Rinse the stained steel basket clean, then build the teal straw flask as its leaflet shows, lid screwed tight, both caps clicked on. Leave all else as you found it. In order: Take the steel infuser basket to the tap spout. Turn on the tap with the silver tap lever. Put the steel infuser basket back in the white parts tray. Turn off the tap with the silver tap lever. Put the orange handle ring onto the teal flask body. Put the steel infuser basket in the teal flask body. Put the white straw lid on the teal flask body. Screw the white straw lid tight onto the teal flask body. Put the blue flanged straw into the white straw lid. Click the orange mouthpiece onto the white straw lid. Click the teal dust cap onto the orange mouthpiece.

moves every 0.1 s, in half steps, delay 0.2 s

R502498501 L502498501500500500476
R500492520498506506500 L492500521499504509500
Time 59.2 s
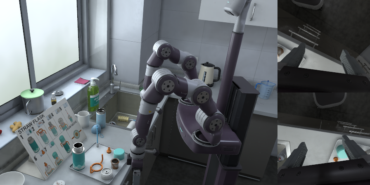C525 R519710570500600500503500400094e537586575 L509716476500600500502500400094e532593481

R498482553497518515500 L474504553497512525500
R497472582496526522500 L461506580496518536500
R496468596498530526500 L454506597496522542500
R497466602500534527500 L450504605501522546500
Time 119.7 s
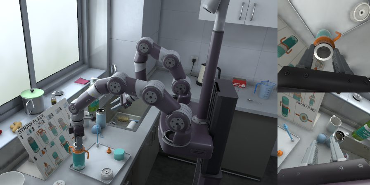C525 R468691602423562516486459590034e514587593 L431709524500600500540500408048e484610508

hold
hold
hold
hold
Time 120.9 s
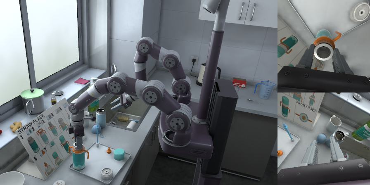C525 R468691602423562516486459590034e514587593 L431709524500600500540500408048e484610508

hold
hold
hold
hold
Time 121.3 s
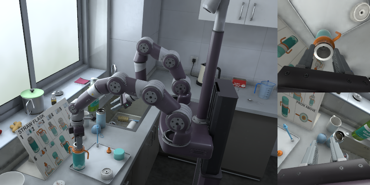C525 R468691602423562516486459590034e514587593 L431709524500600500540500408048e484610508

hold
L501498498500500500522
hold
hold
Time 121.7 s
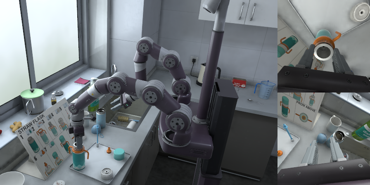C525 R468691602423562516486459590034e514587593 L431709524500600500540500408048e484610508

hold
L503486500500496500500
L504452498500486500500
L518436493500474500500
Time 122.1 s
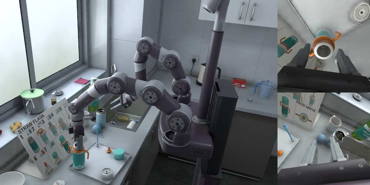C525 R468691602423562516486459590034e514587593 L431708524500600500541500409070e485609508

L551460481500458500500
L581492470500448500500
L596512464500446500500
L599520463500448497500
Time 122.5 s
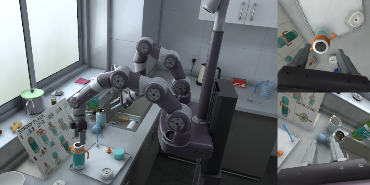C525 R468691602423562515486460590034e514587593 L438700522499600500561500421070e491597506

L599524463500446497500
L593534464498444499500
L582552469498440499500
L565572476501440498500
